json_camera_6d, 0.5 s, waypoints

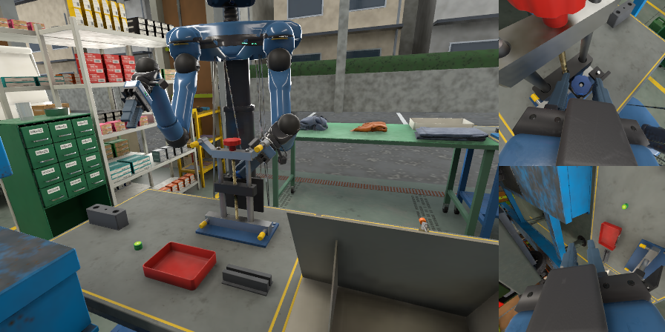R -362 -135 811, -7 88 -47, 13 47 87, 22. L -27 17 897, -72 70 -2, -28 -26 93, 44. Base. Camera 1231, -4 -95 -31
{"right": {"position": [-0.362, -0.135, 0.811], "rotation": [-0.989, 0.002, 0.145, 0.128, 0.475, 0.871], "gripper": 0.022}, "left": {"position": [-0.027, 0.017, 0.897], "rotation": [-0.638, -0.671, -0.378, -0.280, -0.256, 0.925], "gripper": 0.044}, "base": [0.000, 0.000, 0.000]}

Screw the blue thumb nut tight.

{"right": {"position": [-0.363, -0.136, 0.812], "rotation": [-0.989, 0.002, 0.145, 0.128, 0.476, 0.870], "gripper": 0.022}, "left": {"position": [-0.028, 0.017, 0.899], "rotation": [-0.282, -0.564, -0.776, -0.915, -0.085, 0.395], "gripper": 0.044}, "base": [0.000, 0.000, 0.000]}
